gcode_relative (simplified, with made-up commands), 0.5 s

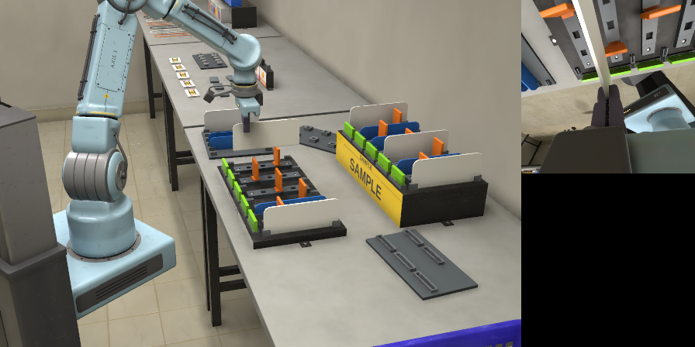R 492 -43 176, 0 0 -100, -56 -83 0, 2. Base. Camera -619 -1114 765, 67 61 -42, 67 -74 -1

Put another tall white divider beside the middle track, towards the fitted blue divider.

G91 G1 X-60.4 Y-98.4 Z-2.2 A0.2 B-0.1 C0.5 S0.0
